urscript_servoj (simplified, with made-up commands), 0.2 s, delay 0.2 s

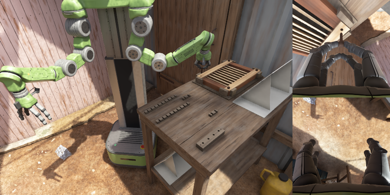R joints 15 6 67 43 111 158 15, 542 -321 122, 0 0 -100, 15 99 0, 126, tips 18 -74 147, 18 74 147, -18 74 147, -18 -74 147. L joints 91 -22 72 74 81 158 89, -42 576 134, -45 6 -89, -10 -100 -1, 9, tips 19 12 146, 18 -13 146, -18 -5 146, -18 5 146. Torso joints 685. Base. Camera 1142 397 722, -79 -16 -59, -14 99 -7
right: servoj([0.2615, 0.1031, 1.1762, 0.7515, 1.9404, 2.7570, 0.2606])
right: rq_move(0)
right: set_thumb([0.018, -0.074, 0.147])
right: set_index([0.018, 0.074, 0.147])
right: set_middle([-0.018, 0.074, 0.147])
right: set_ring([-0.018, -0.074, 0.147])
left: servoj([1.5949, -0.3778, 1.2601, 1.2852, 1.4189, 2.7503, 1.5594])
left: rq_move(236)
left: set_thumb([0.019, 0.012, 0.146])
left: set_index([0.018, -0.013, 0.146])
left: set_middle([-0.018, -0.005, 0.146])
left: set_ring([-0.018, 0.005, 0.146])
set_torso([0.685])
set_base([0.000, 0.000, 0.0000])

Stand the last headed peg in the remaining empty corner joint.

right: servoj([0.2608, 0.1020, 1.1774, 0.7519, 1.9393, 2.7569, 0.2608])
left: servoj([1.6036, -0.3551, 1.1797, 1.3301, 1.4548, 2.7033, 1.6029])
left: rq_move(255)
left: set_thumb([0.019, -0.010, 0.134])
left: set_index([0.018, 0.018, 0.128])
left: set_middle([-0.018, 0.023, 0.127])
left: set_ring([-0.018, -0.024, 0.126])
